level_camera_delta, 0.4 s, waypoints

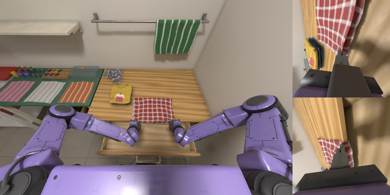R 196 714 291, 0 69 72, 0 72 -69, 2. L -80 715 290, 0 70 71, -1 71 -70, 2. Base. Head 0 54. Camera 1547, 0 81 58, 100 0 0

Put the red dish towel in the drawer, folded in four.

R500505494500500500499 L499505494500500500501 B500500500 E501500
